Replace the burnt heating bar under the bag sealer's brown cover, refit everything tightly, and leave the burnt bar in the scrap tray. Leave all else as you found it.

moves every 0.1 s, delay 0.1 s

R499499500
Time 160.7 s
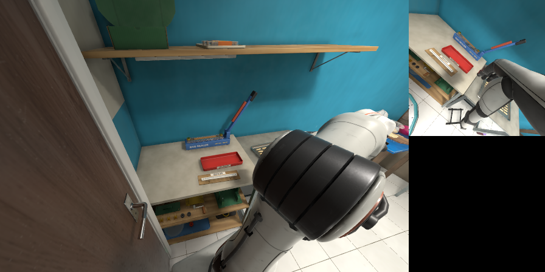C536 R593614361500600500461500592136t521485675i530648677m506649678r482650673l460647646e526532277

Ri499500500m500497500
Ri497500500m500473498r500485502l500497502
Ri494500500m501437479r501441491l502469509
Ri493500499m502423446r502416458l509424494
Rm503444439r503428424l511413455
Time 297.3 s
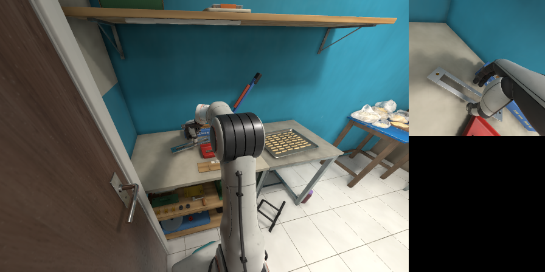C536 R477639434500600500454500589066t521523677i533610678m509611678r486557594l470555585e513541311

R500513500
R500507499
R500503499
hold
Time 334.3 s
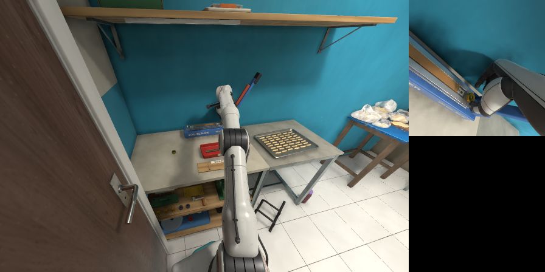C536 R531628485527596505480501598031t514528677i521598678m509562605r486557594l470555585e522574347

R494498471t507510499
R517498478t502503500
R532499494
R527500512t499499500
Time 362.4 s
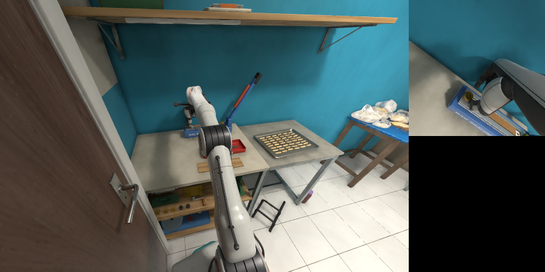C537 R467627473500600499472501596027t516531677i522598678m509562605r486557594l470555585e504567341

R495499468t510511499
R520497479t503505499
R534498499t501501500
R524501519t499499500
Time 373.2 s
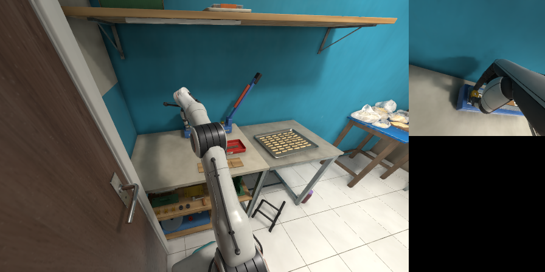C536 R466628468499600500512500599009t517544676i523584676m509564589r485561579l469559572e499562335

hold
Rt506515496i501490497
Rt499500500i500499500
Rt499499500i500501500
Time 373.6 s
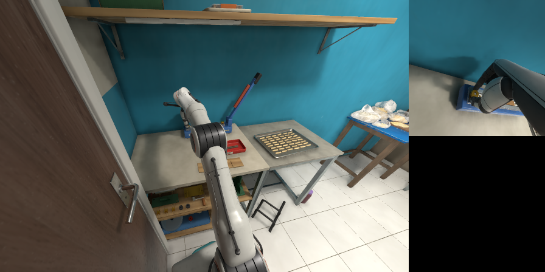C536 R466628468499600500512500599009t518544676i523585677m509564589r485561579l469559572e499561335

Rt500498500i500501500
Rt501498500i500502500
Rt501498500i500502500
Rt502494500i499508500m500497504r500498505l501498503
Rt503495500i499508500m500499505l500498504
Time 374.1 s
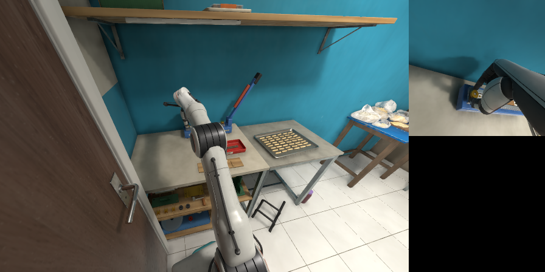C536 R466628468499600500512500599015t517540676i523588677m509564589r485561579l469559572e499562335

Rt503496501i499507501m500498510r500498510l501497508
Rt503499501m499500507r500499507l500499505
Ri500502501r500500505
Rt501500500m500500503r500500503l501500502
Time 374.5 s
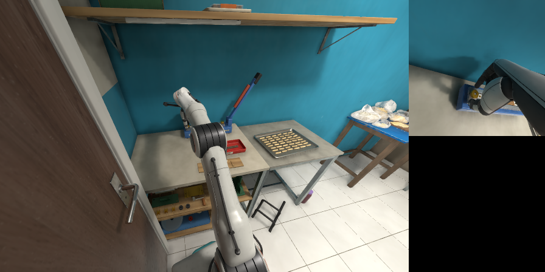C536 R466628468499600500512500599023t520535677i522597678m509562599r486558589l469556580e499562335

Rm500500503r500500503l501500502
Rm500500503l501500502
Rm500500503r500499502l501500502
R500494499t500495500i499505500m500500503r500499502
R500484499t500489500i499511500m500500503l501499502
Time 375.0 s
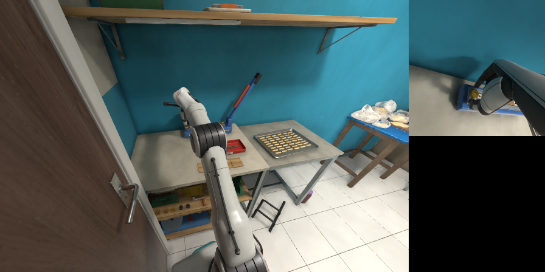C536 R466628468499600500512500599023t521535677i522598678m509562602r486558593l469556583e499562335

R501473496t501484500i500515500
R503465489t501485500i500514500
R505463479
R507465469
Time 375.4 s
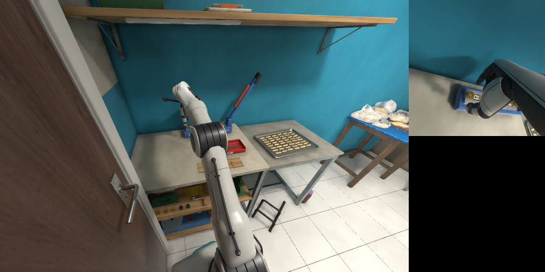C536 R467618466499600500512500599045t521521677i522613678m509562605r486557594l470555584e500559333

R508471464
R508474465
R507479471
R505484478
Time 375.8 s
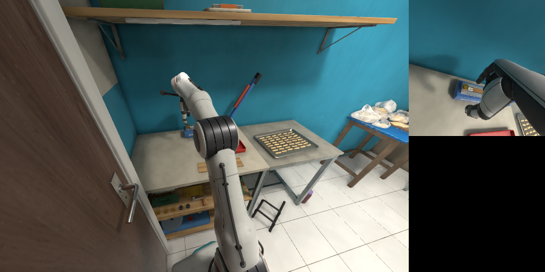C536 R469605452499600501513499599051t522516677i521616678m509562605r486557594l470555584e503547320

R503491486
hold
hold
hold
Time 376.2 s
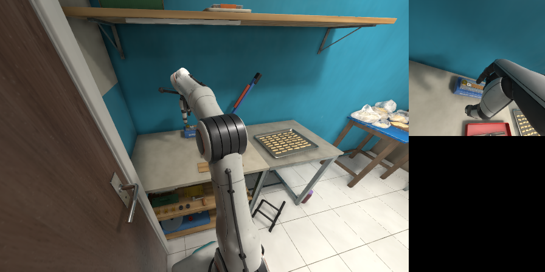C536 R470600446499600501512499599051t522516677i521616678m509562605r486557594l470555584e505543314

R501498499
hold
hold
hold
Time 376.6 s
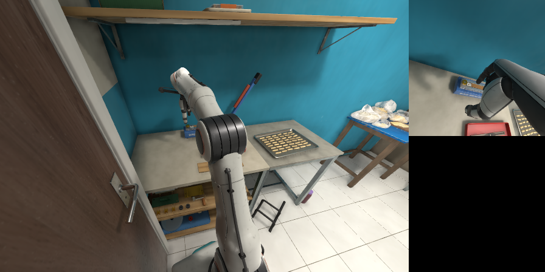C536 R471600446499600500512500599051t522516677i521616678m509562605r486557594l470555584e505544314

hold
hold
hold
hold
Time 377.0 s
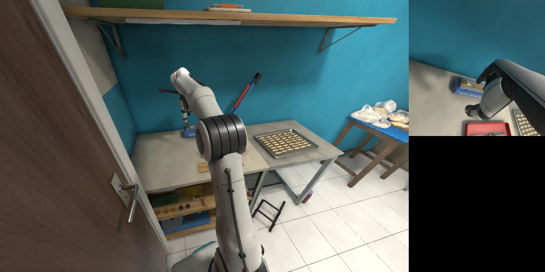C536 R471600446499600500512500599051t522516677i521616678m509562605r486557594l470555584e505544314

hold
hold
hold
hold
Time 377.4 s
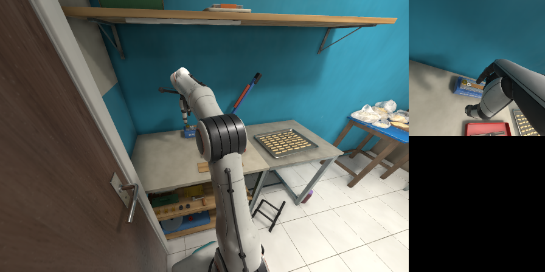C536 R471600446499600500512500599051t522516677i521616678m509562605r486557594l470555584e505544314

done
